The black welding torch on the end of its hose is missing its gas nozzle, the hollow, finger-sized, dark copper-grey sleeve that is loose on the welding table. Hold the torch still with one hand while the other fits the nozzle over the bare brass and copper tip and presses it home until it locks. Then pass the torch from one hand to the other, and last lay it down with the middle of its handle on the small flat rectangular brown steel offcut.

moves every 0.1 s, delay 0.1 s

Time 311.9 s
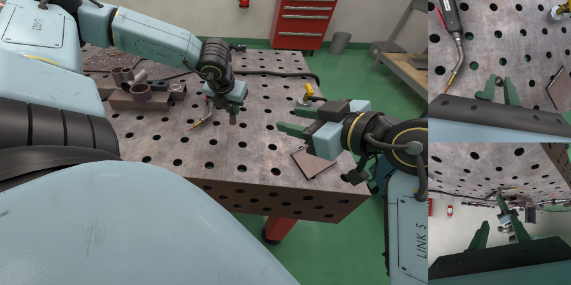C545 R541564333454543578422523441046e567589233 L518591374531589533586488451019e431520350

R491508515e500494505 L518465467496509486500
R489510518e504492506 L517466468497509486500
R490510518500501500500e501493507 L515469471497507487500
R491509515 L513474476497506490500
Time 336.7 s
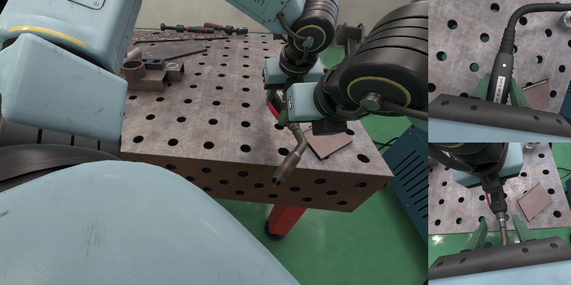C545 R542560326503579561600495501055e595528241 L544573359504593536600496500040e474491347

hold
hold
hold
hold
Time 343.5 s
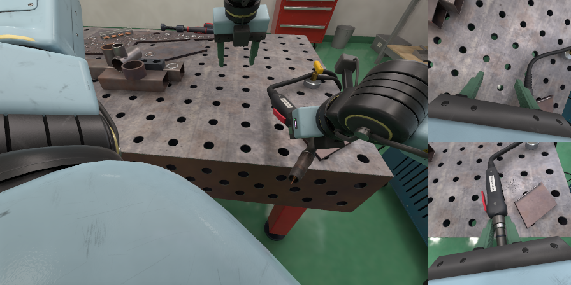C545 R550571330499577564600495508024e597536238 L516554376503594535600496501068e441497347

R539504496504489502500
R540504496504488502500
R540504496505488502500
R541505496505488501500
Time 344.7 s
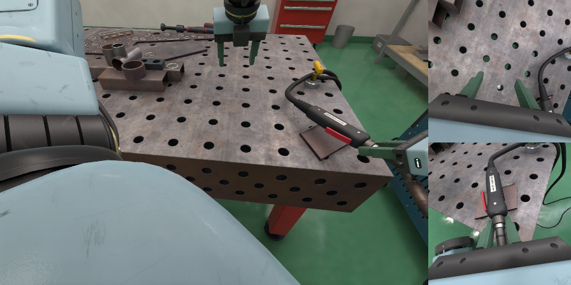C545 R589582326467566567589499546024e610550215 L516554376503594535600496501068e441497347

R500513499506500503500
R500512499505500502500
R499510499504500502500
R499506499504500502500
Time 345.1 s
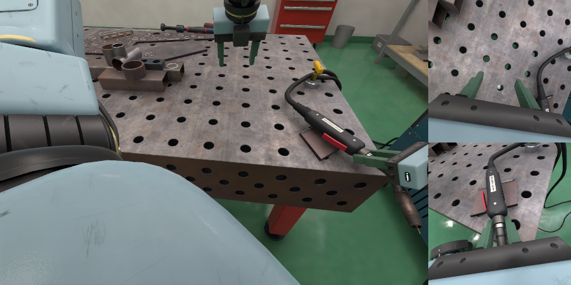C545 R589589326465561571589498546024e609557212 L516554376503594535600496501068e441497347

R500503499503500502500
R500500499
hold
hold
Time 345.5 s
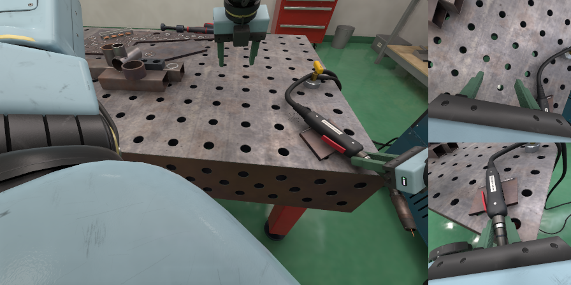C545 R589590326464559572589498546024e609558211 L516554376503594535600496501068e441497347

hold
R499500500
R499500500501500501515
R499501500501500501512
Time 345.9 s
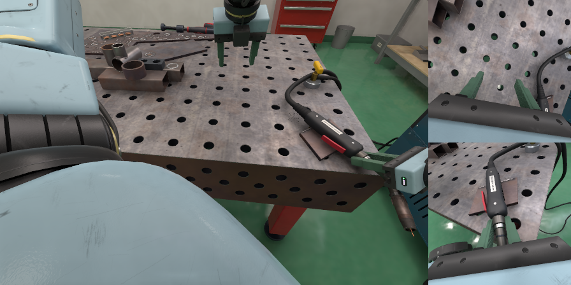C545 R589590326464559572589498546024e609558211 L516554376503594535600496501068e441497347

R499501500501499500527
R500503500
R500502501
hold
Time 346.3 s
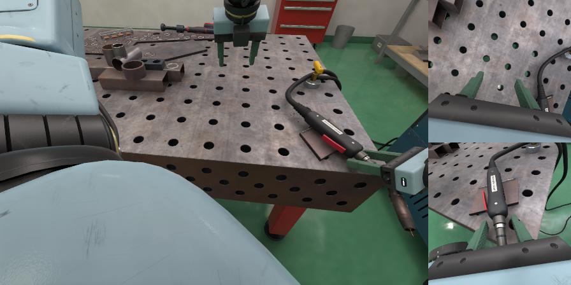C545 R589591326464558573589498546052e608559211 L516554376503594535600496501068e441497347

hold
R500498500
R500495499
R502489496
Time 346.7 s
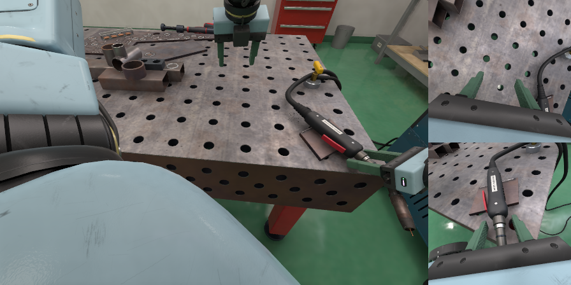C545 R589590326463558572589498546052e608559211 L516554376503594535600496501068e441497347

R504484493
R505478490
R505474485
R507473477
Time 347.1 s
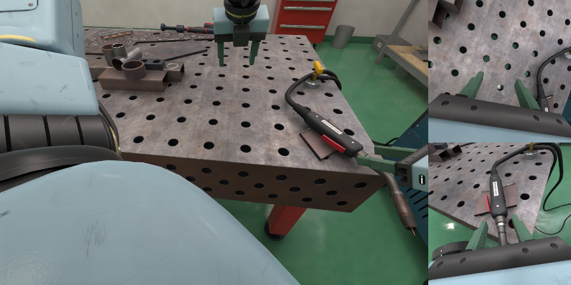C545 R590582323464558573589498546052e611556208 L516554376503594535600496501068e441497347

R509474468
R511475461
R511476456
R510479458
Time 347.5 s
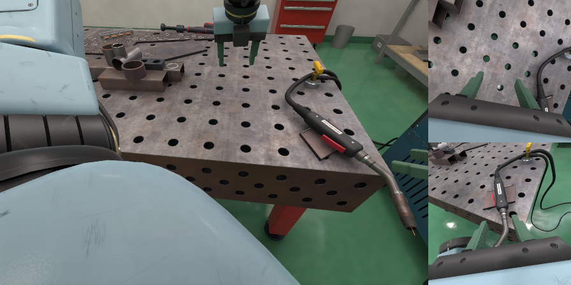C545 R595571308464558573589498546052e615551196 L516554376503594535600496501068e441497347

R509482463
R507487473
R504492483
R502496493
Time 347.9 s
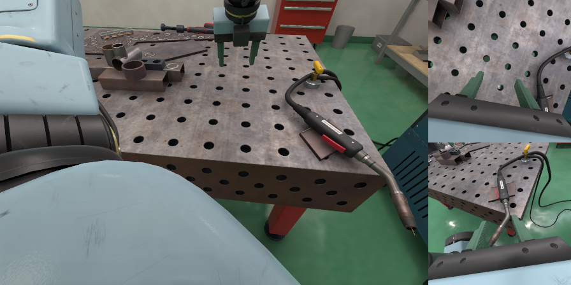C545 R598564294464558573589498546052e617547181 L516554376503594535600496501068e441497347

R500499498
hold
hold
R500500500
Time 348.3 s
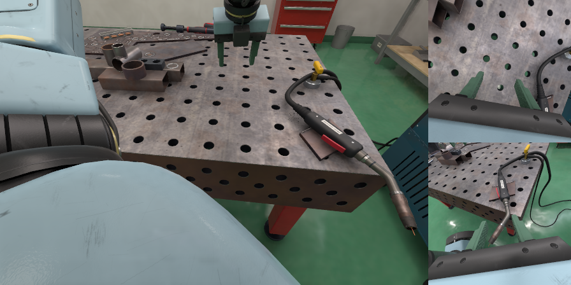C545 R598564293464558573589498546052e617547179 L516554376503594535600496501068e441497347

hold
R501500500
hold
hold
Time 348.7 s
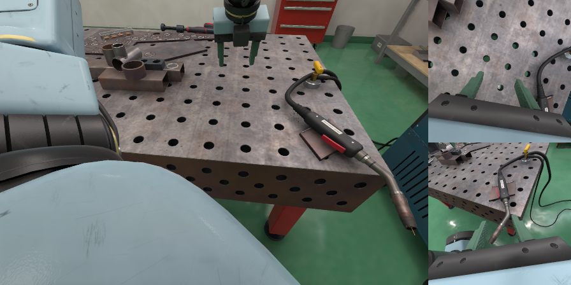C545 R598564293463558573589498546052e617547179 L516554376503594535600496501068e441497347

hold
hold
hold
hold
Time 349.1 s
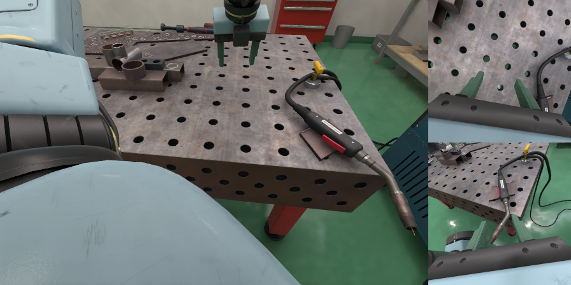C545 R598564293463558573589498546052e617547179 L516554376503594535600496501068e441497347

hold
hold
hold
hold
